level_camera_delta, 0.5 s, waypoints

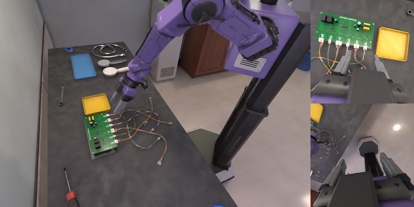R 98 177 846, 0 100 0, 36 0 93, 94. L -131 532 545, -48 85 -21, -41 0 91, 58. Camera 1421, 6 68 73, 100 -8 0

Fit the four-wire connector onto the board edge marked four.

R500500499500500500500 L555464495500500499536
